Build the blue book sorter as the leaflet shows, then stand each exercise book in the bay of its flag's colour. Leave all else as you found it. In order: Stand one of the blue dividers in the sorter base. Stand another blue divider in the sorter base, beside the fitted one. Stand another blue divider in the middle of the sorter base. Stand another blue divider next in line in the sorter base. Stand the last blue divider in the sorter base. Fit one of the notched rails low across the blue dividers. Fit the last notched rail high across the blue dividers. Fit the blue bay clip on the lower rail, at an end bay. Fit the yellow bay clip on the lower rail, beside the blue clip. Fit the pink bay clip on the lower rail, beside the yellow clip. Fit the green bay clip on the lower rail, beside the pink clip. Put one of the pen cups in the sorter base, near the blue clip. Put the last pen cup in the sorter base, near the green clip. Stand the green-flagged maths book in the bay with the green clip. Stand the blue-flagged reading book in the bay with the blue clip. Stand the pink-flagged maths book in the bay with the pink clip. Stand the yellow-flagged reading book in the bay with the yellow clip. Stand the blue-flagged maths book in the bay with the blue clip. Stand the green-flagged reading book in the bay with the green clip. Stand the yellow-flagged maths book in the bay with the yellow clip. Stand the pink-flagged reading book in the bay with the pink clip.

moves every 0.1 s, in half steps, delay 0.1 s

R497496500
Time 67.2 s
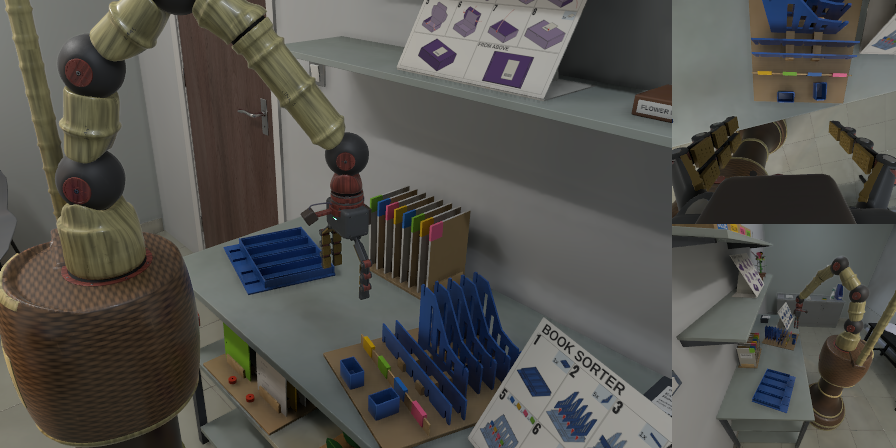C526 R505662512499600500545500411132e433516516

B500495500
B501484500
R499498499 B503470500
B504457500
B505449500
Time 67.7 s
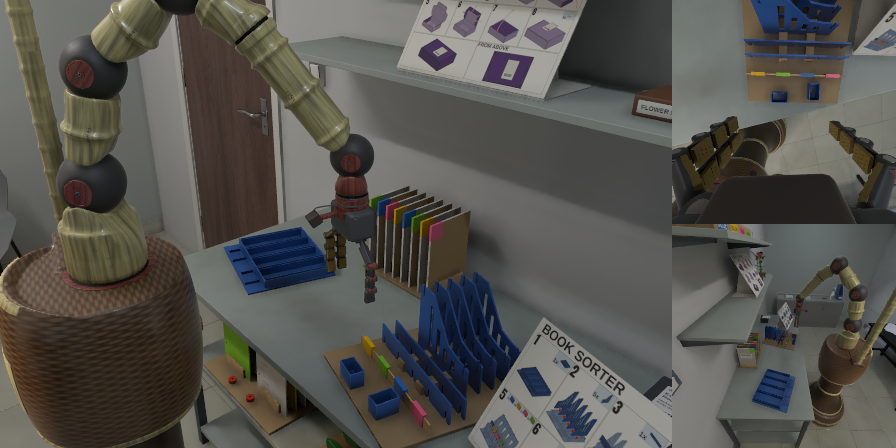C526 R510662503499600499545500411132e440516506

B505448500
B505453500
B503462500
B502476500
hold
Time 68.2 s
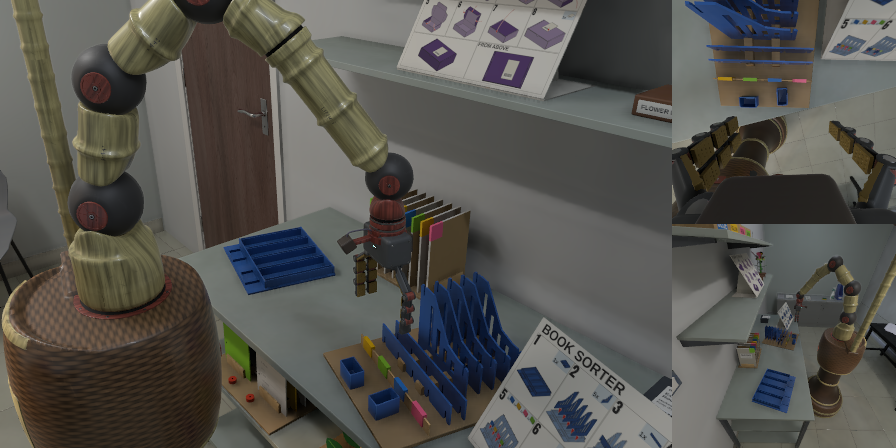C526 R523663483499600500545501411132e450516490

hold
hold
hold
hold
hold
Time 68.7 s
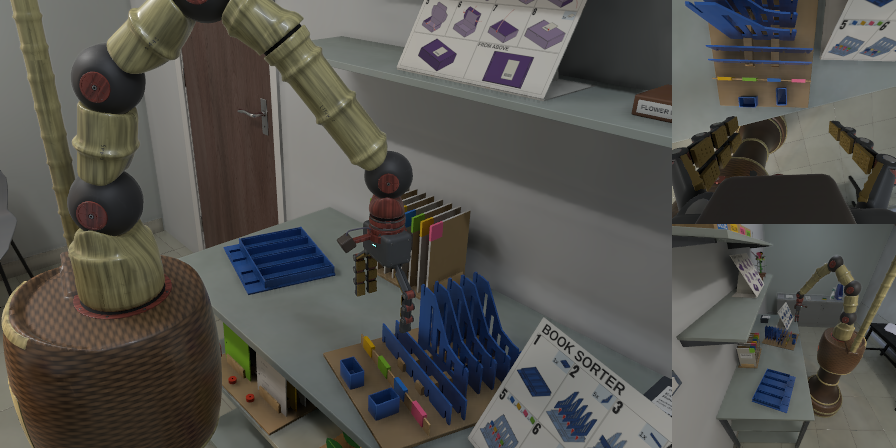C526 R522662483499600500545500411132e451516488

hold
hold
hold
hold
hold
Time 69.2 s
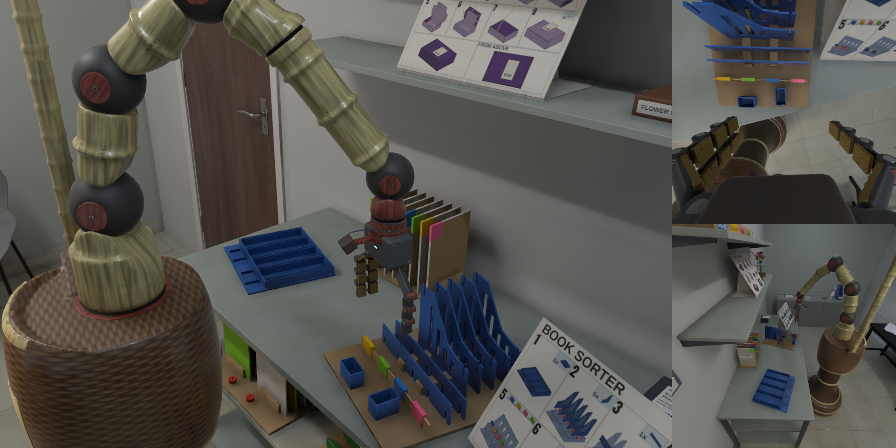C526 R523662483499600500545500411132e451516488

hold
R497496500e501506501
Re497510503
Re494514503
Re493514501
R499494501e491516502
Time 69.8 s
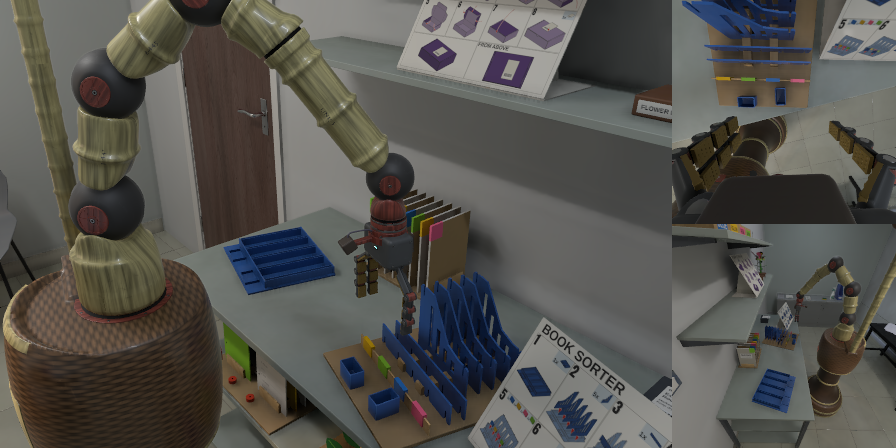C526 R523663483499600500545501411132e450518488

Re489518502
Re489522502
Re486524502
Re486526502
Re486526502
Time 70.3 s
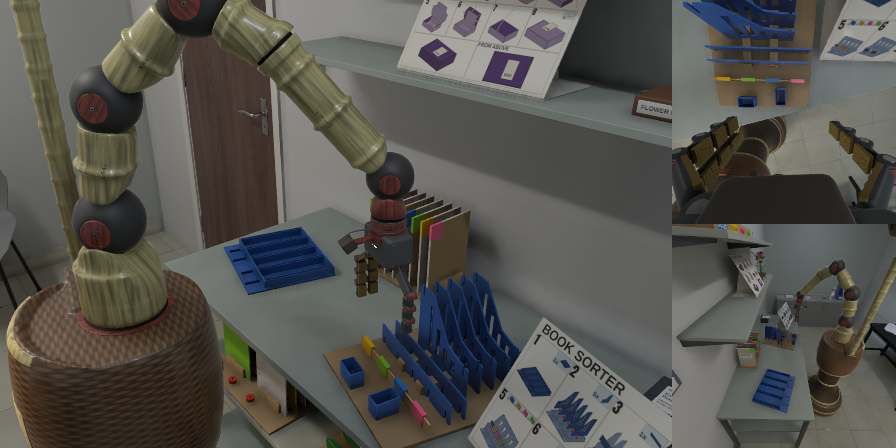C526 R523662483499600500545500411132e445522488

Re486524502
Re489524502
Re489524502
R496496501e489524502
Re490524501
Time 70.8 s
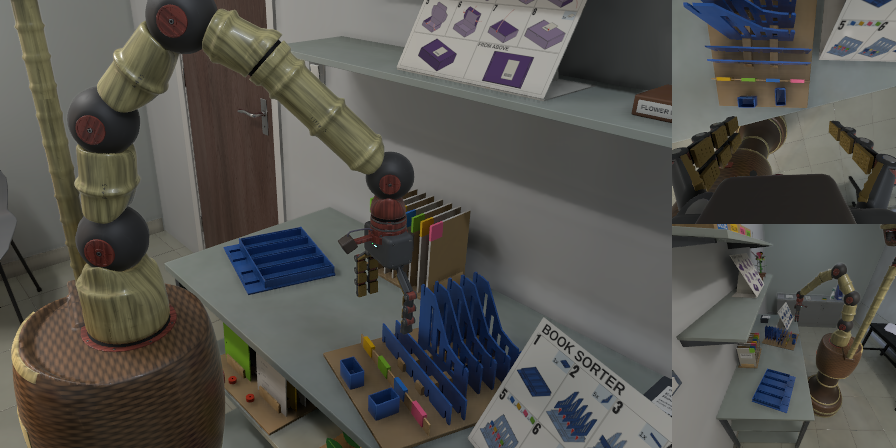C526 R523662483499600500545500411132e440528488

Re491524502
Re490526501
Re490528501
Re490528501
Re490526501
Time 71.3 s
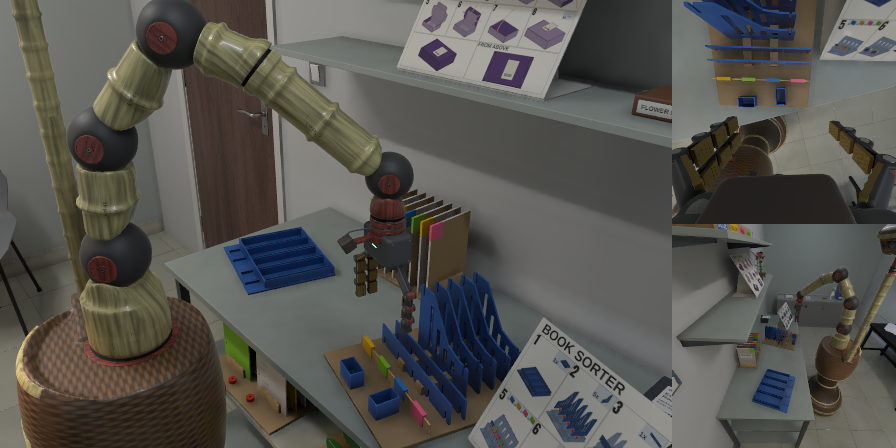C526 R523662483499600500545500411132e436534489

Re493526501
Re493526501
R497498500e493526501
Re493526501
R497498500e493526501
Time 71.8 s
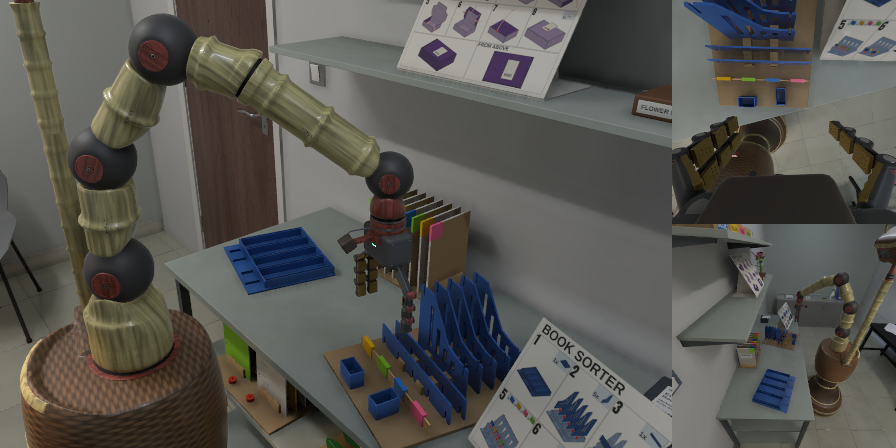C526 R523662483499600500545500411132e432541489

Re493526501
Re493526501
Re496526501
Re496524501
Re496524501
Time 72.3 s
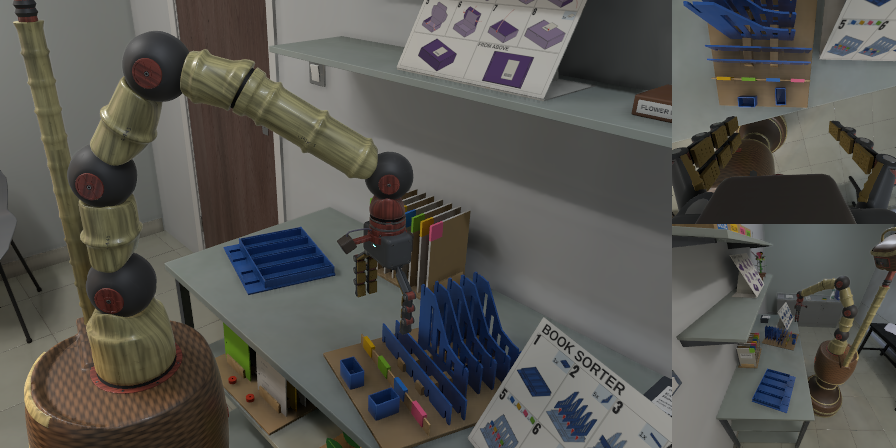C526 R523662483499600500545500411132e428548489

Re496524501
R497500500e499518501
Re503510500
Re503504500
hold
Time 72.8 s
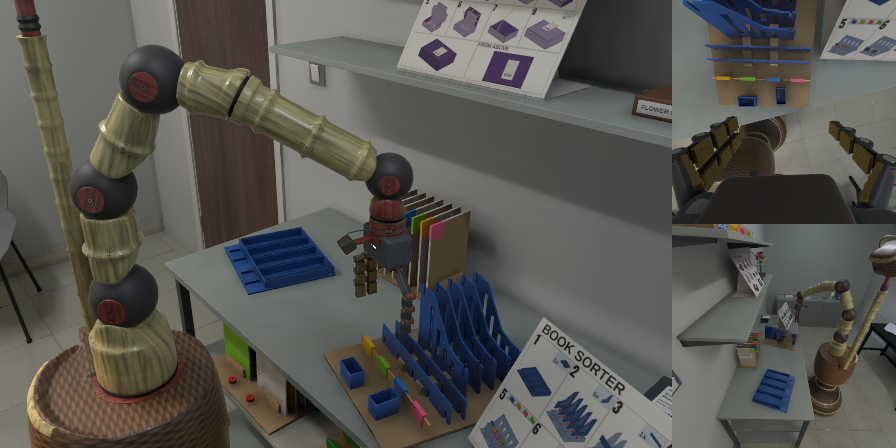C526 R523662483499600500545500411132e426552489

hold
hold
hold
hold
hold
hold
R496494501
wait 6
R499494501500492500460
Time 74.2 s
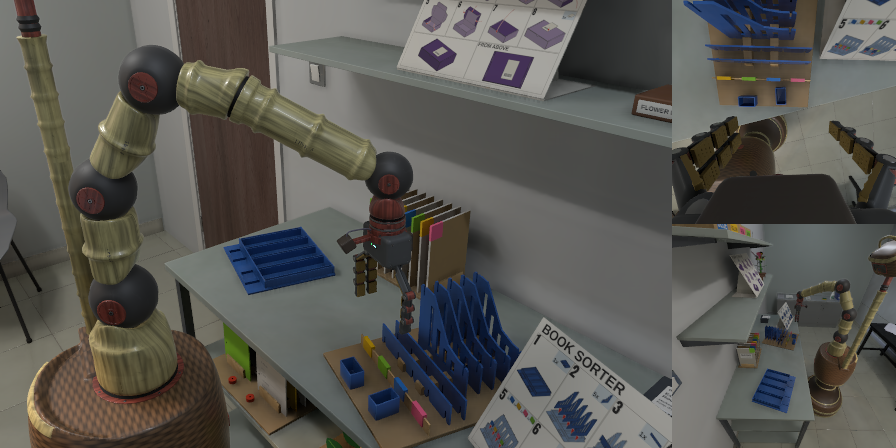C526 R522662483499600500545500411132e426552489

R501492504500482500460
R504490507500474500460
R504490507500468500500
R505490509500466500500
R507490510500464500460
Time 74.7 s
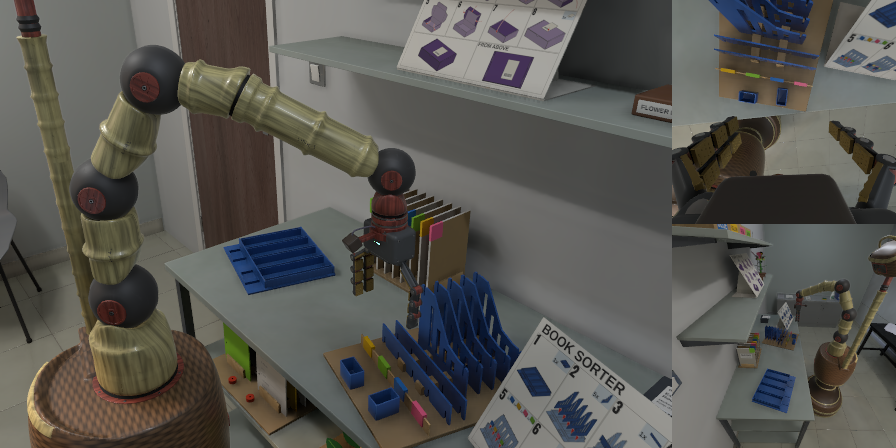C526 R524661484499600500561501421131e427552490

R511490512500464500460
R516492518500464497460
R525496528500464497460
R533502540500464500460
R547508552500464500460
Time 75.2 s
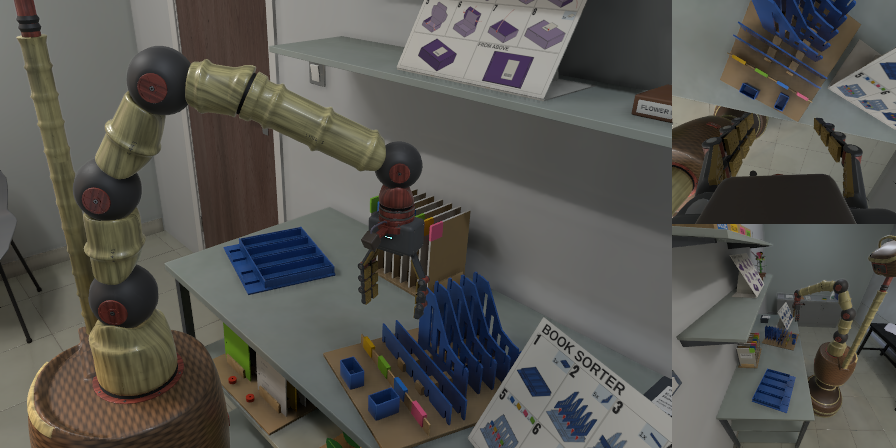C526 R529659490500600500586500448086e432553491

R556512560500464500460
R559512563501464499460
R558512561501464499460
R552512558500464497461
R547516552500464497500
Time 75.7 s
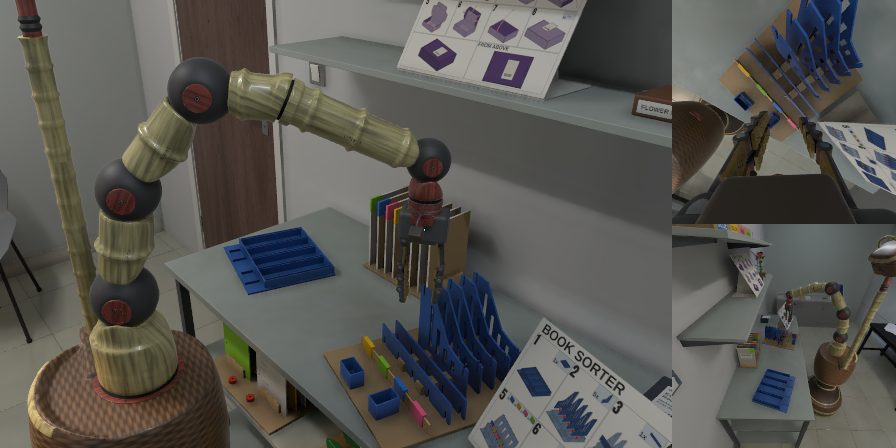C526 R543663504499600499597501477045e445558496

R538520542501464499500
R529524533501464499500
R523524528501464499500
R520526525501464499500
R517524522501464499500
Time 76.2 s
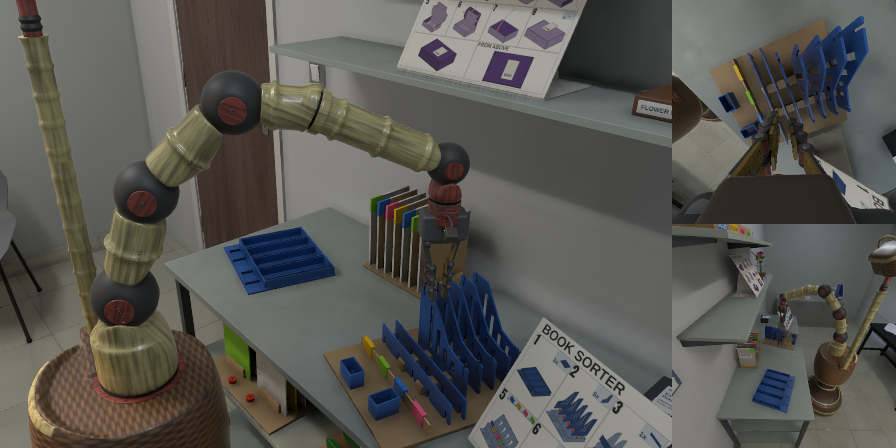C526 R554670515499600499599501511015e455565500

R515524519501468499500
R511516515500476497500
R507512510500482497500
R503504506501488499500
R500502503
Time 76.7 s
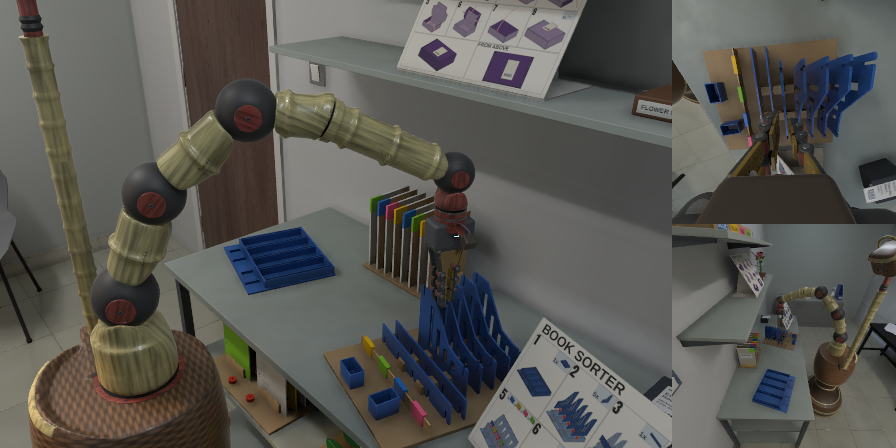C526 R558676520500600500593500536015e460568503

R500500500500498500500
hold
hold
hold
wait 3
R497516500
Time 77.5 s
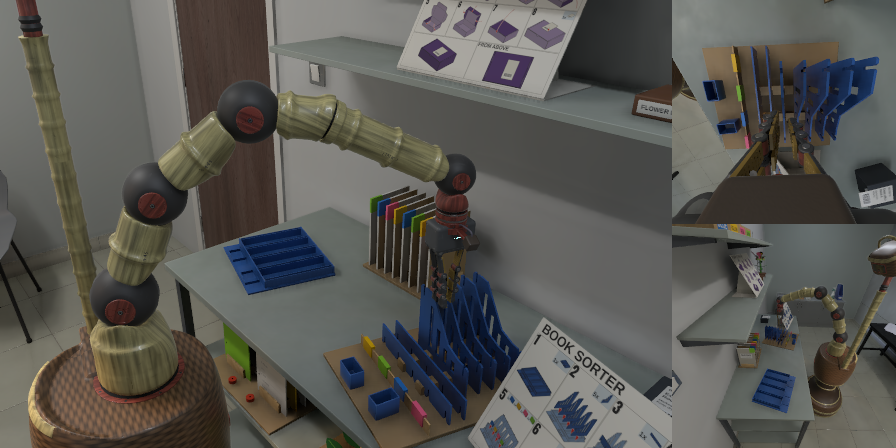C526 R558676520500600500592500539015e461569503

R497538500
R497558500
R497566500
R497570500
R497564500
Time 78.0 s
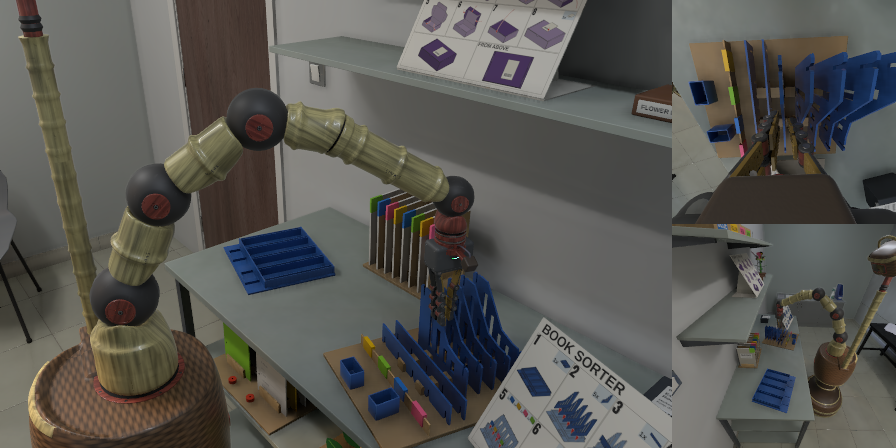C526 R558692520499600500592501539015e466574504

R497548500
R497532500500500500485
R497516500
hold
R497498500
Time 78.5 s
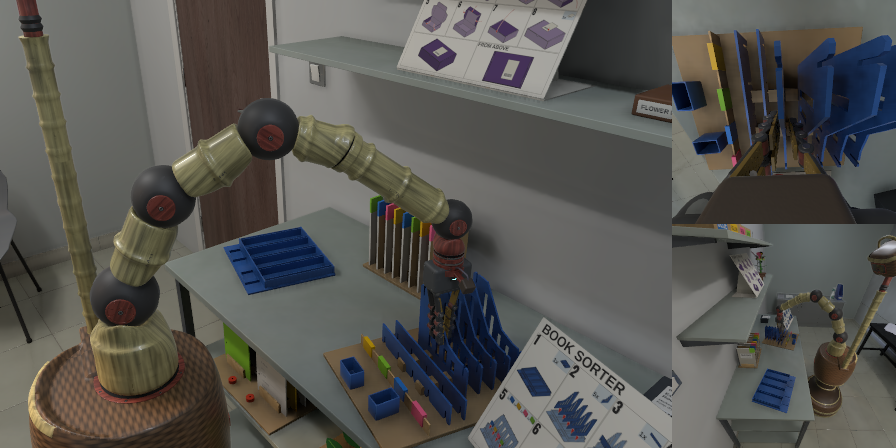C526 R558701520499600500592501539012e469577504

hold
hold
hold
hold
hold
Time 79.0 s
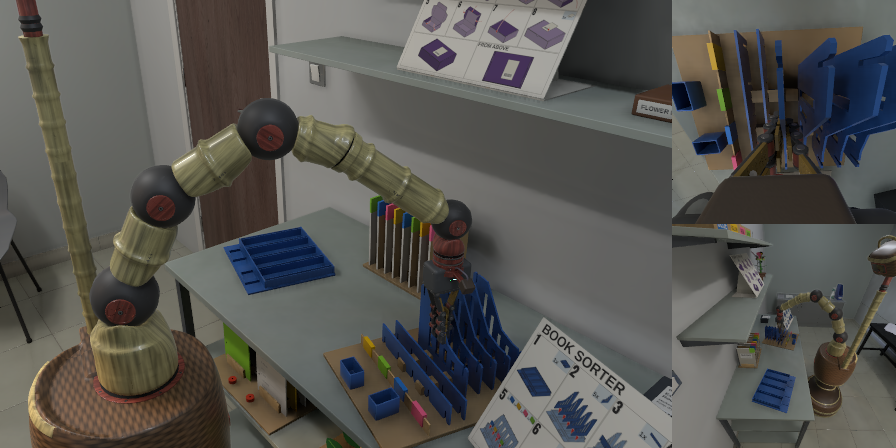C526 R558701520499600500592501539003e469577504

R497472500
R497446500
R497416503500502497500
R490404509500504500500
R471408531500510500500
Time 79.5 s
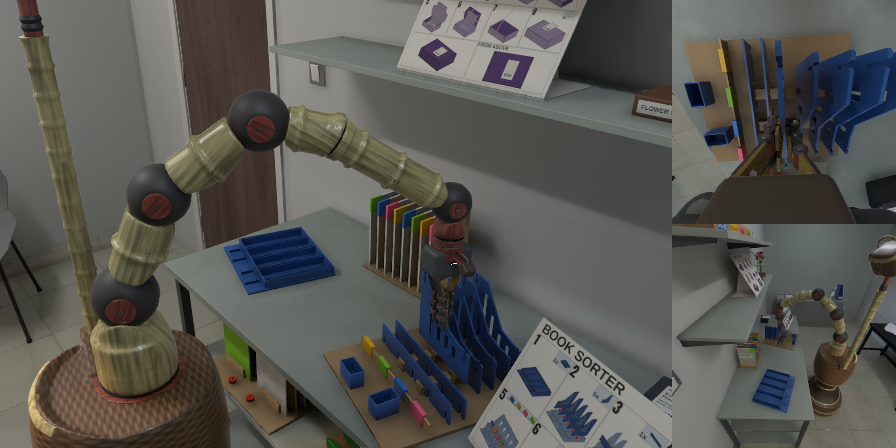C526 R558689520500600500593500538003e465573504

R455430557500518500500
R439464576500522500500
R433490584500524503500
R430504587500524503500
R433504587501524501500
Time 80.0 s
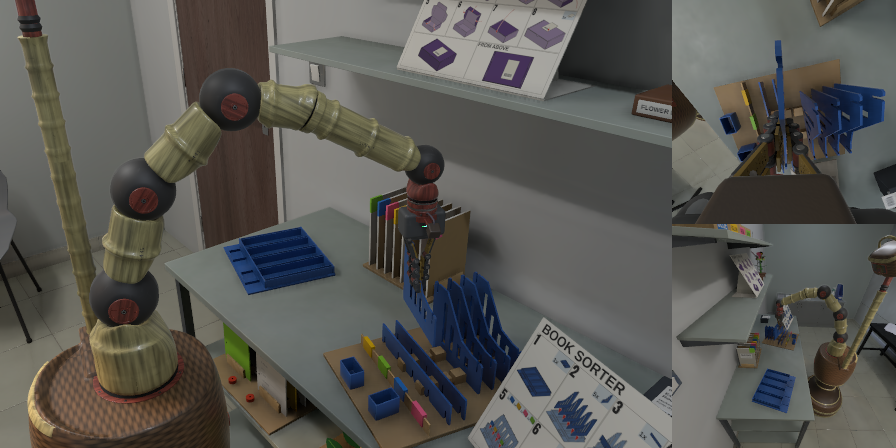C526 R544677538500600499598500521003e453565508

R433502587503522500500
R433500587503520500500
R435498589501520501500
R437498589501518501500
R439498590503518500500
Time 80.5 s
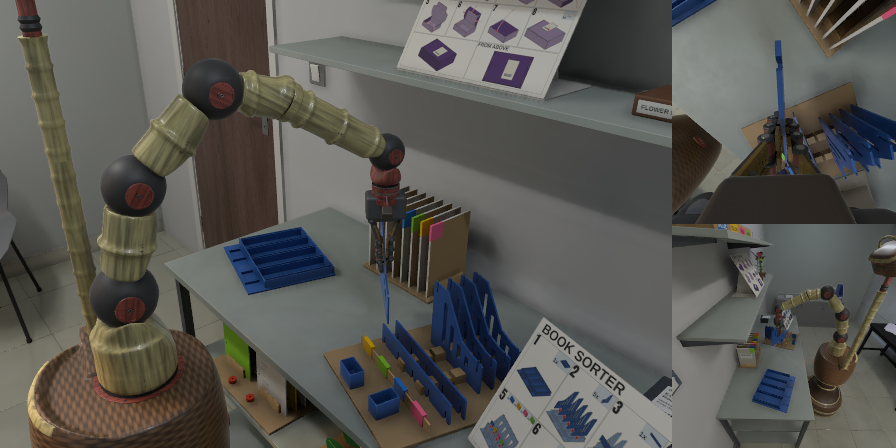C526 R526678562500600499600500501003e444562516

R437498589503518500500
R436498587503518503500
R436498587503518503500
R439498587501518501500
R439496587503518500500
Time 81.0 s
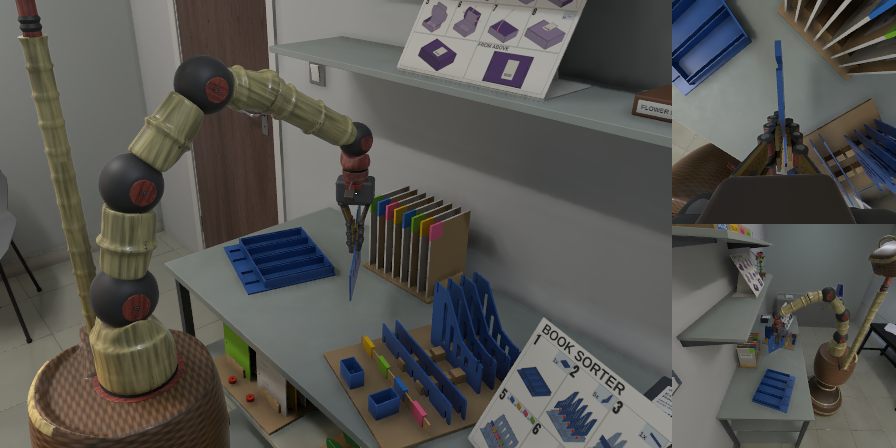C526 R510679587500600499599500484003e438562525

R437496589503518500500
R436498587501518501500
R436498587501518501500
R437498589503518500500
R437498589503518500500
